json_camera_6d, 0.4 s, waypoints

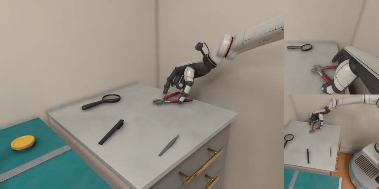R 137 -1 902, -45 88 12, -40 -32 86, 68, tips 21 5 177, 21 128 178, 9 62 106, -14 57 94, -31 55 85. Camera 364, -4 -93 -37
{"arm": {"position": [0.137, -0.001, 0.902], "rotation": [-0.797, -0.341, -0.499, -0.398, -0.325, 0.858], "gripper": 0.068, "thumb": [0.021, 0.005, 0.177], "index": [0.021, 0.128, 0.178], "middle": [0.009, 0.062, 0.106], "ring": [-0.014, 0.057, 0.094], "little": [-0.031, 0.055, 0.085]}}

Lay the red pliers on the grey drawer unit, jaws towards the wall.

{"arm": {"position": [0.137, 0.009, 0.906], "rotation": [-0.797, -0.341, -0.499, -0.398, -0.325, 0.858], "gripper": 0.068, "thumb": [0.021, 0.006, 0.177], "index": [0.021, 0.128, 0.178], "middle": [0.009, 0.062, 0.106], "ring": [-0.014, 0.057, 0.094], "little": [-0.030, 0.055, 0.085]}}
